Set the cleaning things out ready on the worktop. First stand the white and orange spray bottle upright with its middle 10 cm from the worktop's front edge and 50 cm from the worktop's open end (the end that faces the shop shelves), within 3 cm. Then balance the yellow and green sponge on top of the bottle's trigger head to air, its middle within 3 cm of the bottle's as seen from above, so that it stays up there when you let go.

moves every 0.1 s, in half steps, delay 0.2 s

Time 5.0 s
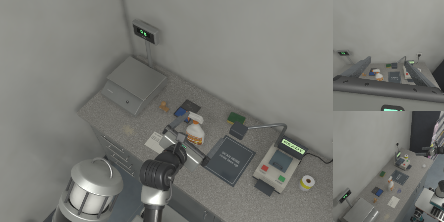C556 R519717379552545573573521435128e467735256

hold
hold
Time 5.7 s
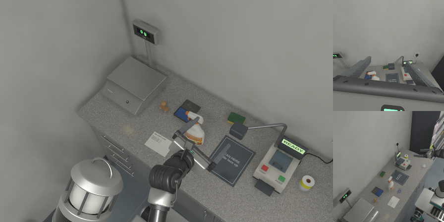C556 R524726379556542572571521433128e464737253

R511574529499486502500
R513600541499482502500
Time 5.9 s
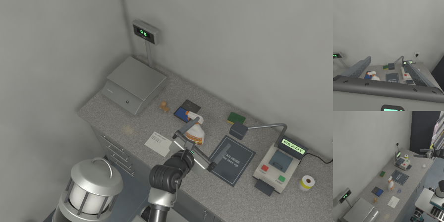C556 R525727380555542572571521433128e464737253

R515620546499480504500e526506492
R514626550499478504500
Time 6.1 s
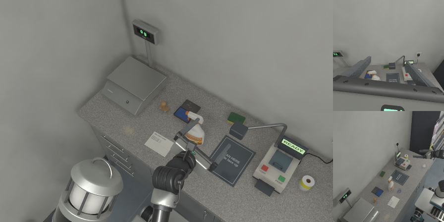C556 R525731382553542574573521435128e466737252

R511628551497478503500
R511628553497478501500
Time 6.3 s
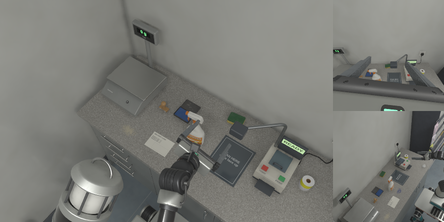C556 R527740385549542576576522439128e468738251

R509628552497480501500
R506628553497480501500
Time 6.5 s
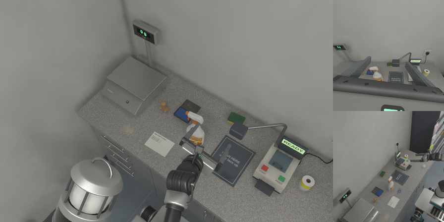C556 R528750389544543579580522444128e471738251

R504628555497482501500
R501628556497482501500
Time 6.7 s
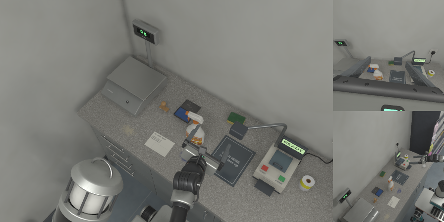C556 R529760394539544581583522448128e474737253

R496626558497484501500
R492624559497486501500
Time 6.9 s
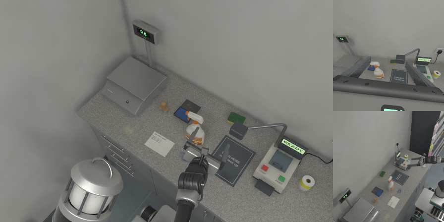C556 R529770398534545583585522453128e477736256

R485622560498490499500
R479620563498492499500
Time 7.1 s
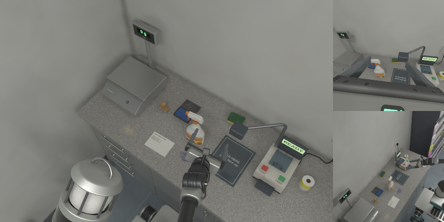C556 R529781403530545584587522457128e480734261

R470618566e462448658
R465614566498498499500e450456673
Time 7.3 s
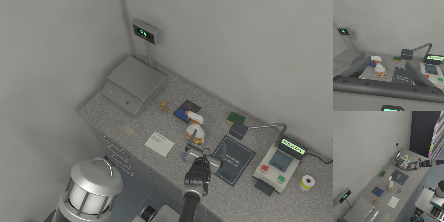C556 R528790408527546585589522460128e481730268

R462616565496500499500
R460616564494500498500
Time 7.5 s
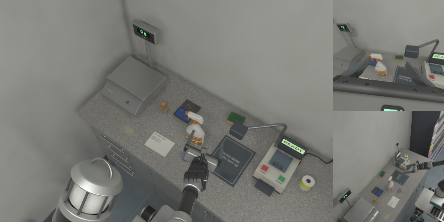C556 R526800413526546585590521461128e479725280

R463620561494500500500
R468622559492500499500
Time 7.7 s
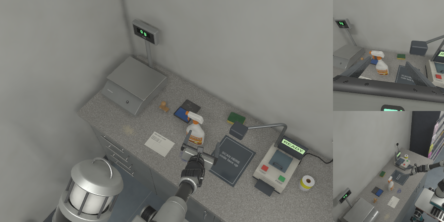C556 R523809418526547585590521461128e475722295

R469624555490500498500
R471626551489500496500
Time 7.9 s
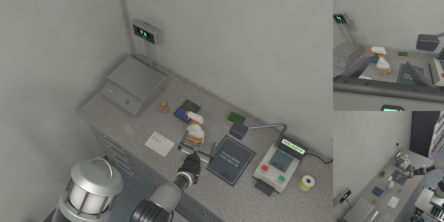C556 R520818423526548584590520461128e470722310

R470628549488500493500e434564665
R469628544486504491500
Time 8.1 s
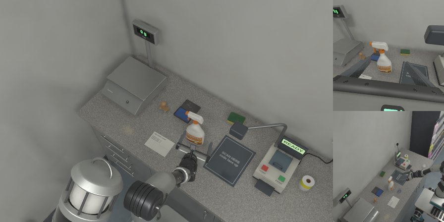C556 R518828428526550583590519460128e465724325

R468622542485506488500
R468612535484508486500
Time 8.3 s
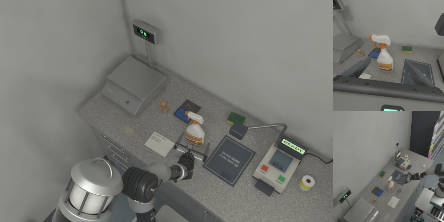C556 R515838432527552581590516460128e461728339

R473594528484510486500
R476574519486510486500
